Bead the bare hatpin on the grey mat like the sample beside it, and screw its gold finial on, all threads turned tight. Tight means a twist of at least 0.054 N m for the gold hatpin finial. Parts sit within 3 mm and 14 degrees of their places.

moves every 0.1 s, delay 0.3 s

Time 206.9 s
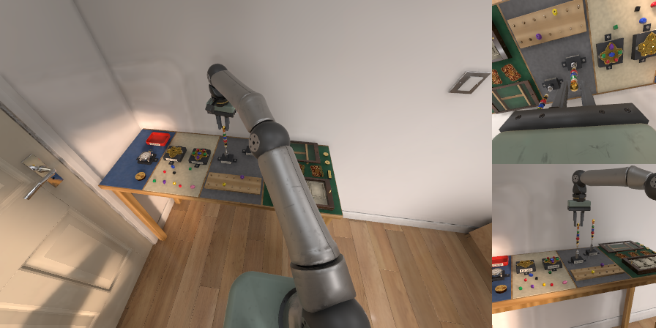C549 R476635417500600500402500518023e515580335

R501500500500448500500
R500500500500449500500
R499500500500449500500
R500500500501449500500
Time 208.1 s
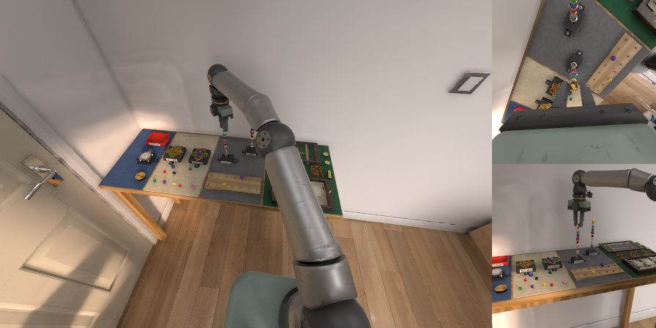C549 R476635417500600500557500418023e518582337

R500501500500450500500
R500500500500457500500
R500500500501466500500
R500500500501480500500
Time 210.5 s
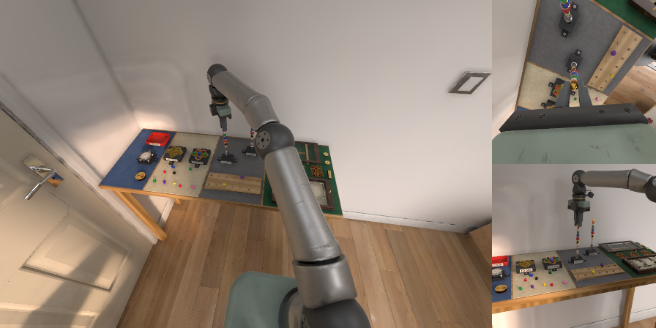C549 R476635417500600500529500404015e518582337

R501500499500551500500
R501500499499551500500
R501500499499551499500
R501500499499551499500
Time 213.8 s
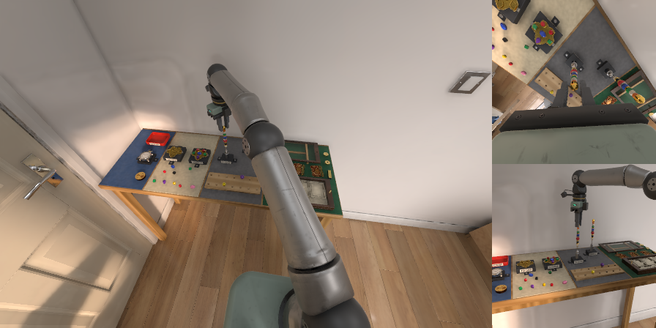C549 R476634417500600500571500571023e511579333

R500501500500449500500e506501503
R500501500500449500500
R501500500500449500500
R499500500500449500500
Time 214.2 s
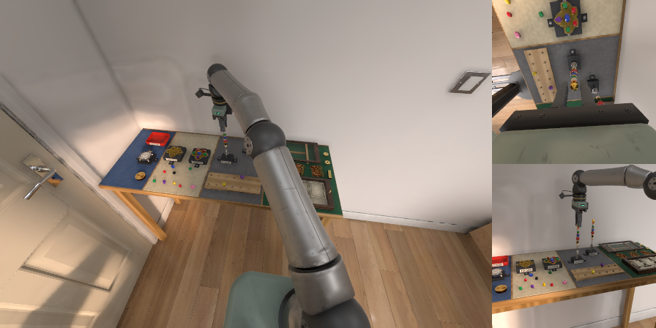C549 R476634417500600500508500600023e512579334

R500500500500449500500
R500500500500449500500
R500499500500449500500
R500500500500449500500
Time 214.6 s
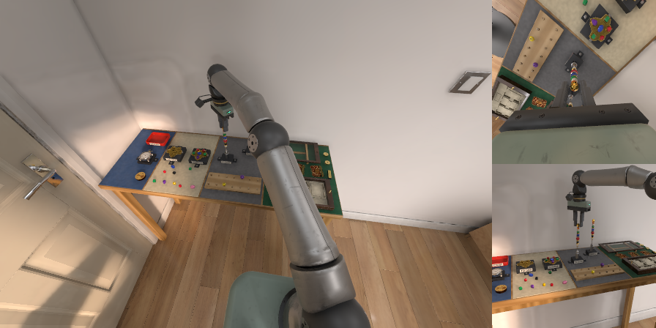C549 R476635417500600500435500576023e514579335

R500500500500449500500
R500499500500448500500
R500500500500448500500
R500501500500449500500
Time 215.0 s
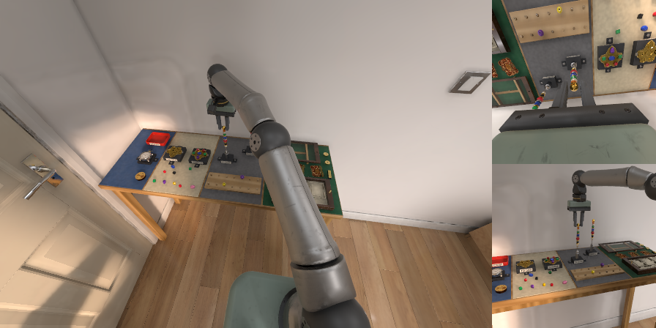C549 R476635417500600500400500508023e515580335

R500500500500449500500
R500500500500449500500
R500500500500449500500
R500500500500449500500e505503502
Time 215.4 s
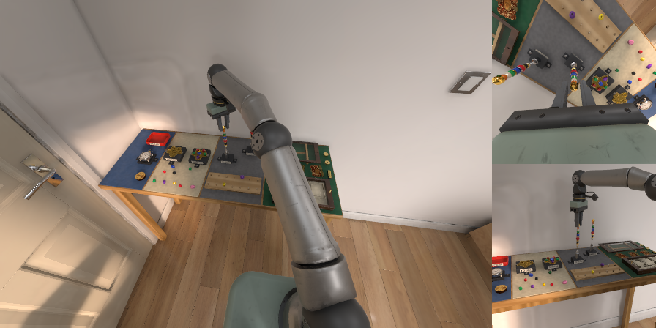C549 R476635417500600500424500435023e516581336

R500500500501449500500
R501500500501449500500
R499500500500448500500
R499500500500448500500
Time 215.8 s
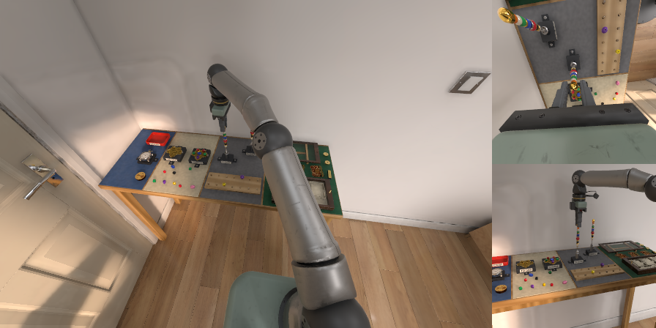C549 R476635417500600499491499400023e517582337

R500500500500449500500
R501500500500449500500
R500501500500449500500
R500500500500449500500
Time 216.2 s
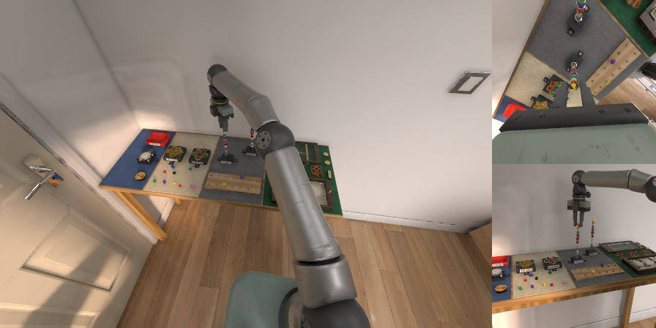C549 R476635416500600500564500424023e519582337

R500499500500453500500
R500500500500461500500
R500500500500473500500
R500500500500487500500
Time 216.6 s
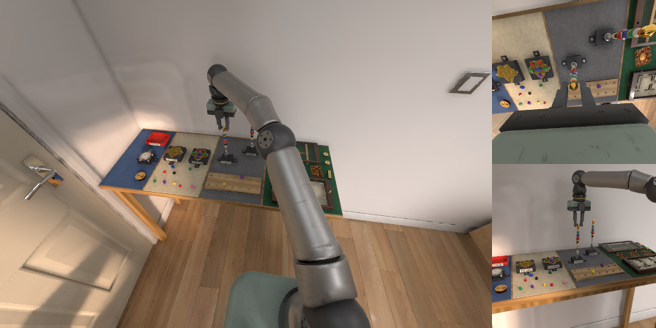C549 R476635417500600500600500491023e519583338

hold
hold
R500500501501501500485
hold
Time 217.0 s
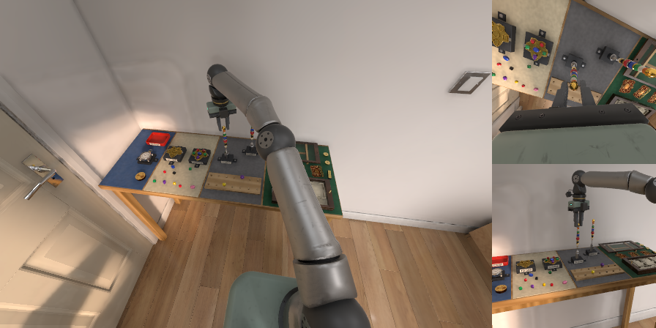C549 R476635416500600500595500533023e519584338

R500500500500500500500
hold
R500500499500506500500
R500500499500518500500
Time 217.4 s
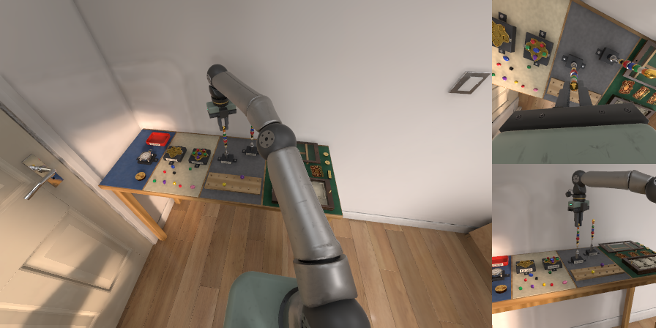C549 R476635417500600500595500532015e520583338

R500500500500531500500e500503501
R500500500500543500500
R500500500500549500500
R500500499500551500500
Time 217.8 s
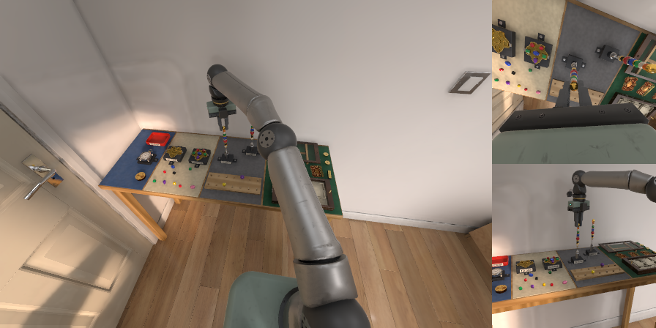C549 R476635417500600500598500520015e520583337

R500500499500552500500
R500500499500551500500
R500500500500551500500
R500500500499551500500
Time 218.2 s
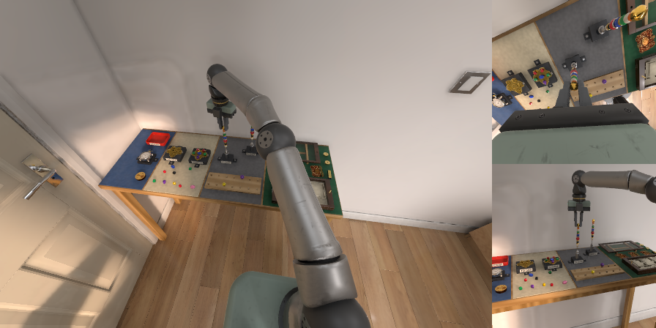C549 R476635417500600500588500452015e519583337

R500500499500551500500
R500500499500551500500
R500500499500551500500
R500500499500552500500
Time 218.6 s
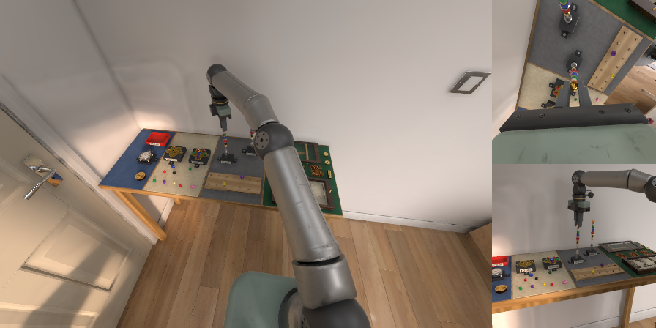C549 R476635417500600500528500404015e517582337

R500500499500552500500
R500500499500551500500
R500500499500551500500
R500500499500551500500e500501501
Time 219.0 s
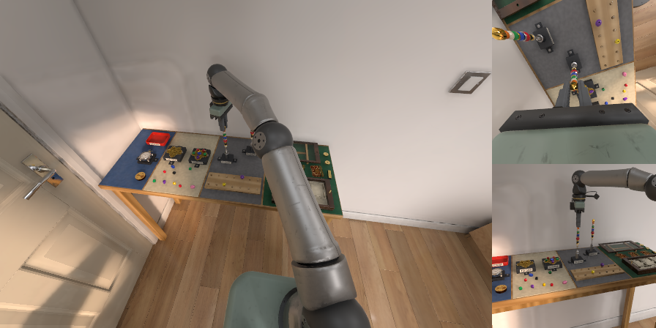C549 R476635417500600500452500412015e517581336

R500500499499551500500
R500500499500552501500
R500500499500552500500
R500500499500551500500
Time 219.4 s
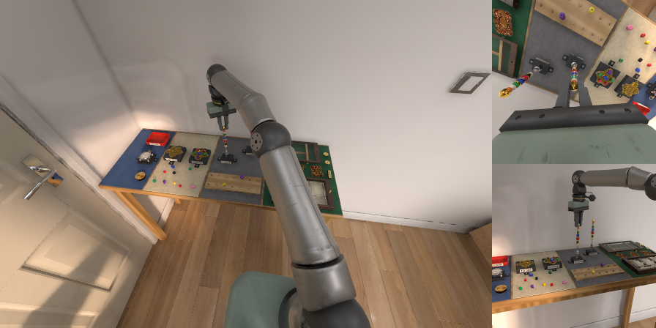C549 R476635417500600501404501471015e516580335

R500500499500551500500
R500500499500551501500
R500500499499551500500
R500500499499552500500
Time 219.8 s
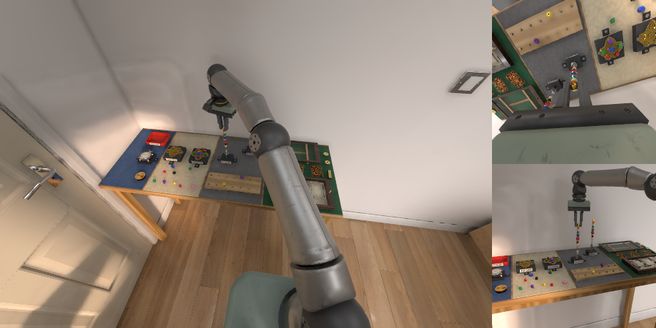C549 R476635417500600500412500547015e515580335

R500500499500552500500
R500500499500551500500
R500500499500551500500
R500500499500551500500
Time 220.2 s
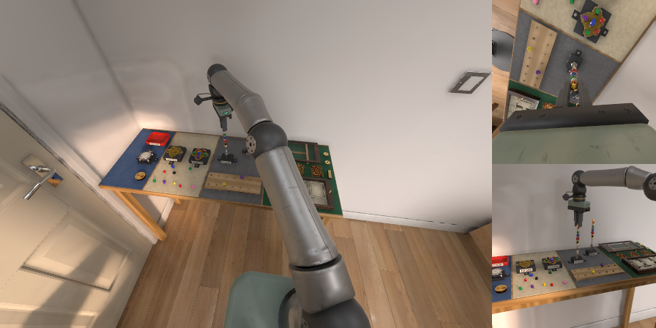C549 R476635417500600500471500596015e513580334

R500500499500547500500
R500500499500539500500
R500500499500527500500
R500500499499513500500
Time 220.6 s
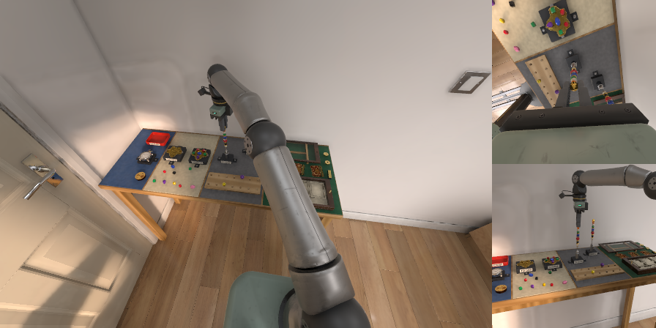C549 R476635417500600500547500588015e512579333

hold
hold
R500500499500500500510
R500500499500500500509
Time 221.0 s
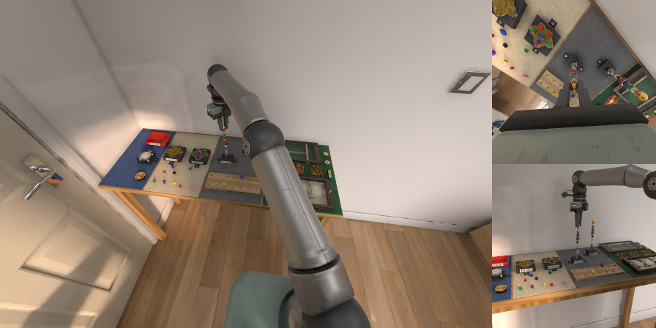C549 R476635417500600500579500561015e511579333

hold
R500500501500499500500
R500500501500498500500
R500500500500488500500
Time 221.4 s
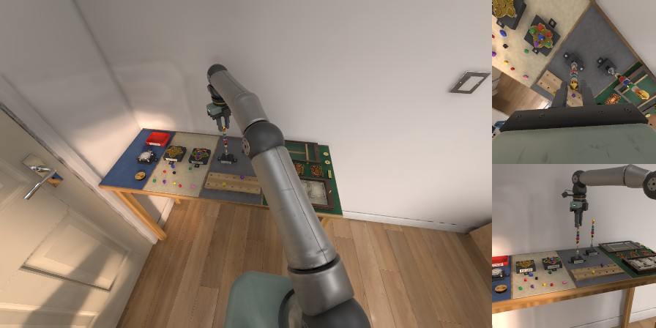C549 R476635417500600500579500561024e511578333

R500500500500474500500
R501500500500461500500
R500500500500452500500
R500500500500448500500e506501503
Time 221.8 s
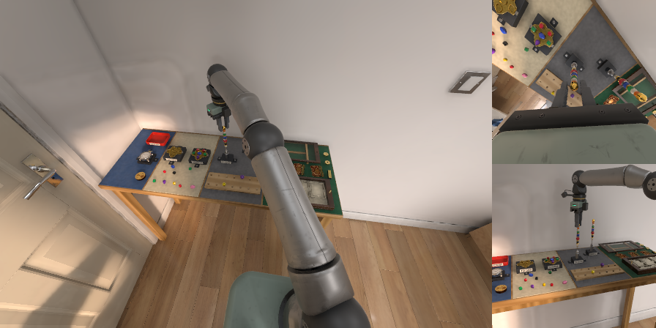C549 R476635417500600500574500567024e511579333

R500500500500447500500
R501500500500446500500
R500500499500446500500
R500501500500447500500
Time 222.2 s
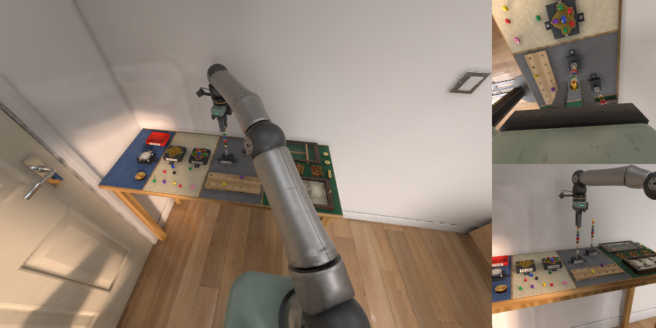C549 R476635417500600500525500597024e512579334

R500500500500447500500
R500500500500447500500
R500500500500447500500
R500500500500447500500
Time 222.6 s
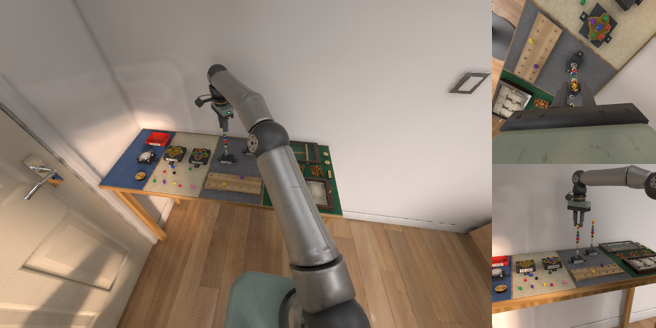C549 R476635417500600500446500584024e514579335

R500500500500447500500
R500500500500455500500
R500500500500465500500
R500500500500479500500
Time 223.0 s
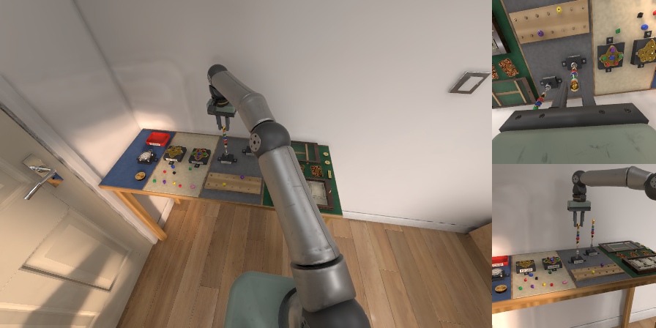C549 R476635417500600500400500509024e515580335

hold
hold
R500500500500500500484
hold
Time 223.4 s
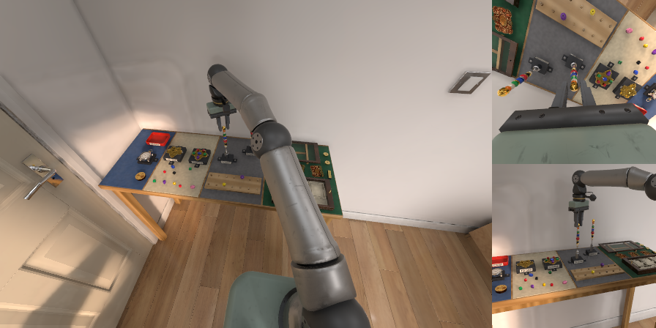C549 R476635417500600500410500457024e516580336

hold
hold
R500500500500502500500
R500500500500513500500
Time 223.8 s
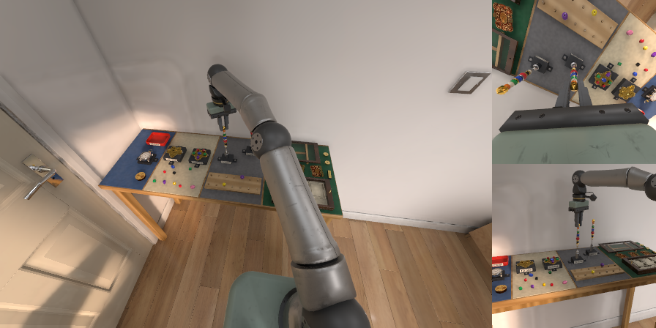C549 R476635417500600500410500456015e516581336

R500500500500526500500
R500500500500539500500
R500500500500548500500e500499500
R500500500500552499500
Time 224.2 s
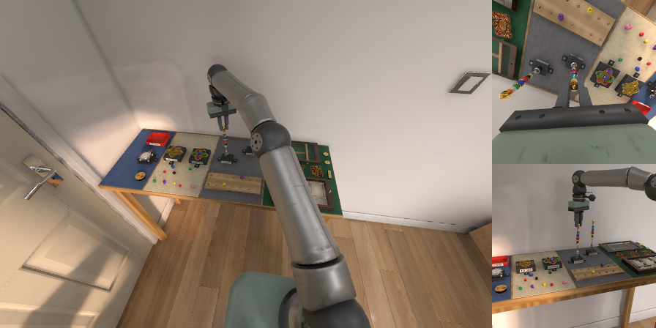C549 R476635417500600500405500469015e516580336

R500500500500553500500
R500500500500553500500
R500500500500554500500
R501500500500554500500
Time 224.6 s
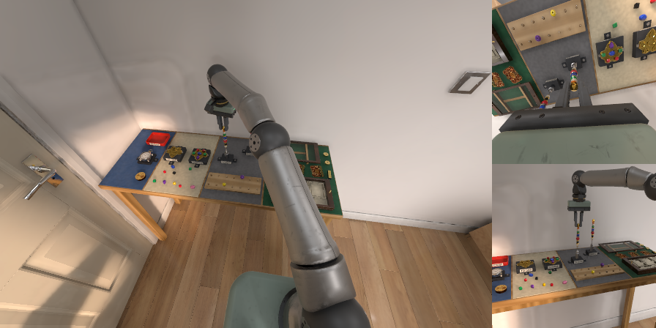C549 R476635417500600500408500540015e515580335

R501500500500554500500
R500500499500554500500
R500500499500553500500
R500500499500553500500
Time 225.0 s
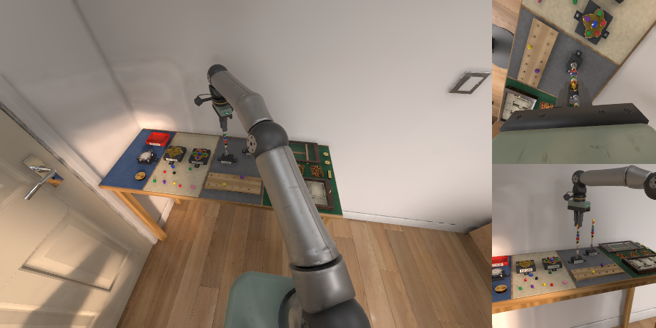C549 R476635417500600500466500594015e514579334

R500500499500553500500
R499500500500546500500
R500500500499536500500e500504500
R500500500500521500500
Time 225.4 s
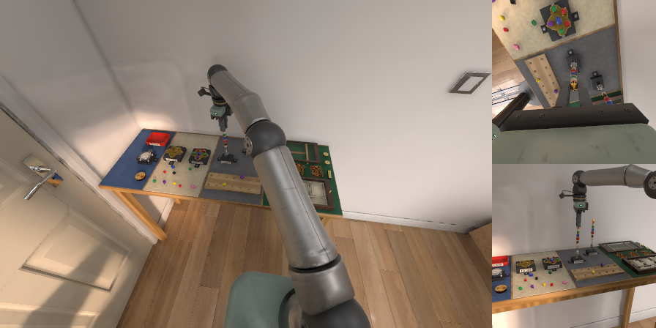C549 R476635417500600500545500589016e512578333

hold
R500500500500501500500
hold
R500500500500500500515
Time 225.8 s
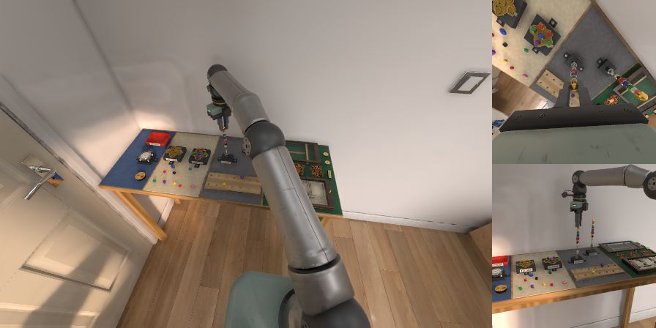C549 R476635417500600500579500562015e511579333

hold
hold
hold
hold
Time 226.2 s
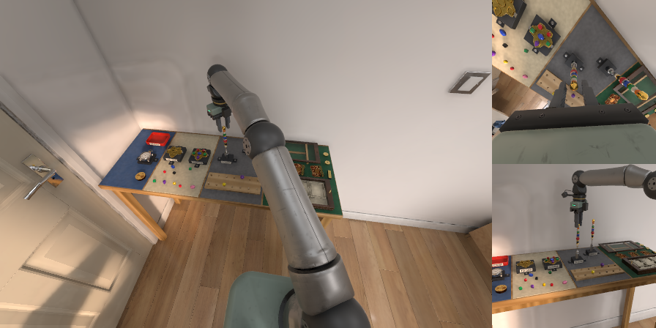C549 R476635417500600500579500562030e511579333

R500497500
R500492500
R500481499
R501470497500499500500
R502461493500497500500
R504456489500494500500
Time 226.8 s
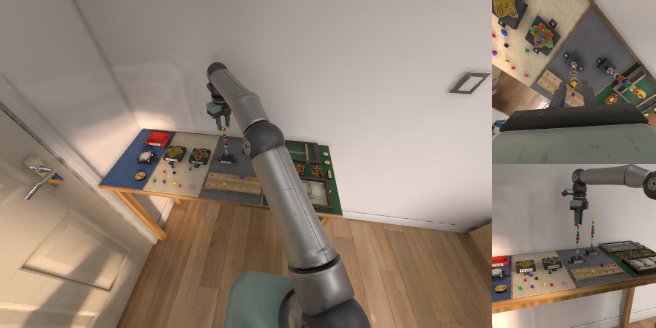C549 R476632417500600500579500562030e511579333

R506459485500492500500
R507467483499491500500
R506478486499492500500
R504488490500495500500
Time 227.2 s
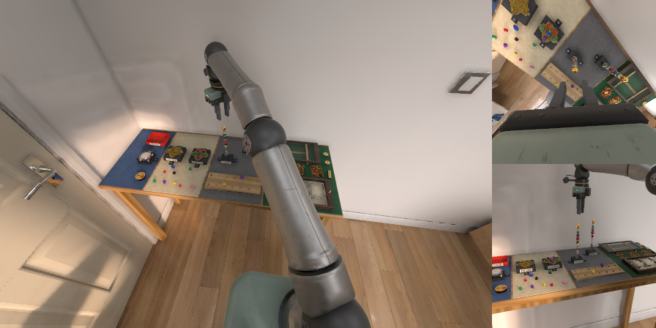C549 R477615413500600501575500567030e511575331

R502495495
R500498498500499500500
hold
hold
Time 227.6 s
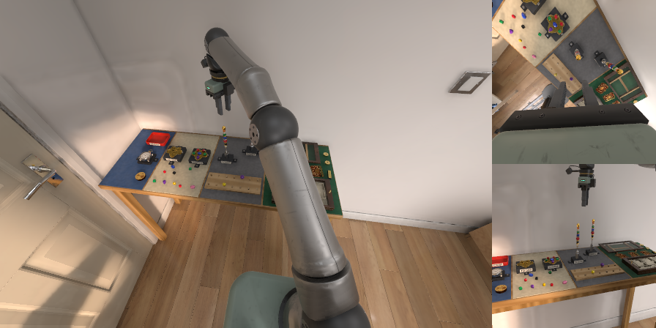C549 R479606408500600500568500574030e514563326

hold
hold
hold
hold
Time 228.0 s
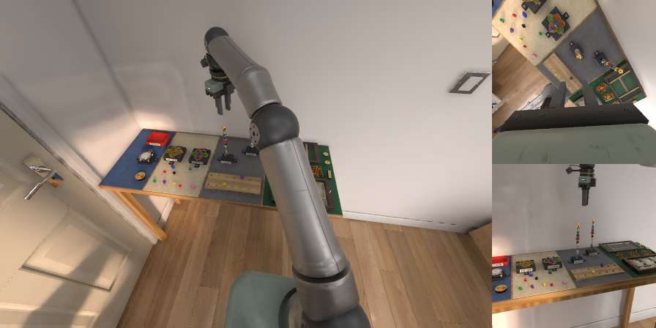C549 R479606407500600500567500574030e515562325

hold
hold
hold
hold
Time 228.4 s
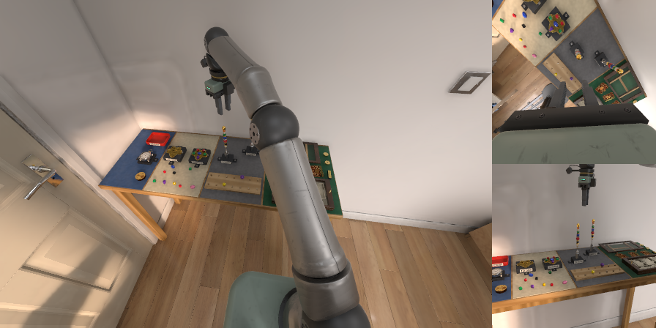C549 R479606407500600500567500574030e515563325

hold
hold
hold
hold
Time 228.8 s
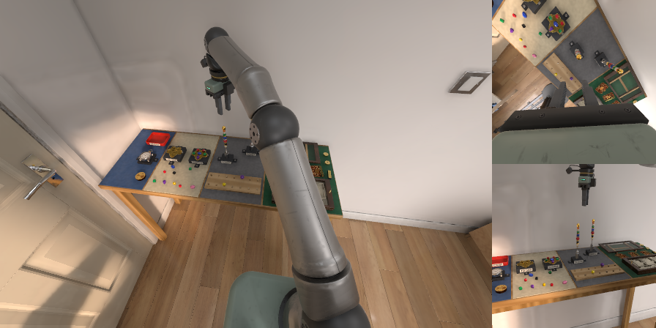C549 R479606407500600500567500574030e515563325

done
